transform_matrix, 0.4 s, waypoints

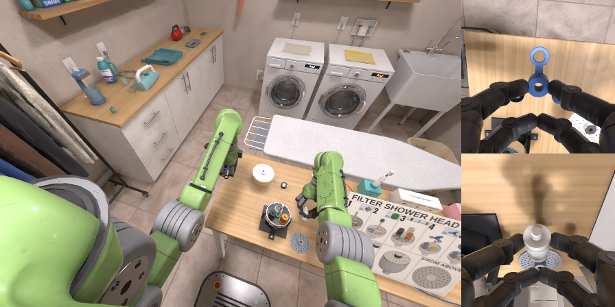R 478 -192 929, -41 0 -91, 0 -100 0, 20, tips 18 -18 146, 18 18 146, -18 6 142, -18 -6 142. L 492 160 1071, 0 0 -100, 100 5 0, 17, tips 18 16 146, 18 -17 146, -18 -7 143, -18 6 143. Base. Camera 105 24 1679, 60 20 -77, 32 -95 0
right matrix: 0.910 0.004 -0.414 0.478 0.004 -1.000 -0.001 -0.192 -0.414 -0.001 -0.910 0.929; gripper: 0.020; thumb: 0.018 -0.018 0.146; index: 0.018 0.018 0.146; middle: -0.018 0.006 0.142; ring: -0.018 -0.006 0.142
left matrix: -0.053 0.999 -0.002 0.492 0.999 0.053 0.000 0.160 0.000 -0.002 -1.000 1.071; gripper: 0.017; thumb: 0.018 0.016 0.146; index: 0.018 -0.017 0.146; middle: -0.018 -0.007 0.143; ring: -0.018 0.006 0.143
base: 0.000 0.000 0.000

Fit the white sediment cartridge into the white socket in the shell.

right matrix: 1.000 -0.011 0.028 0.531 -0.011 -1.000 0.002 -0.186 0.028 -0.003 -1.000 0.927; gripper: 0.005; thumb: 0.018 -0.014 0.144; index: 0.018 0.010 0.144; middle: -0.018 0.010 0.144; ring: -0.018 -0.010 0.144
left matrix: -0.055 0.998 0.004 0.493 0.998 0.055 -0.002 0.159 -0.002 0.004 -1.000 1.070; gripper: 0.002; thumb: 0.018 0.006 0.142; index: 0.018 -0.003 0.141; middle: -0.018 -0.003 0.141; ring: -0.018 0.001 0.141
base: 0.000 -0.001 0.000
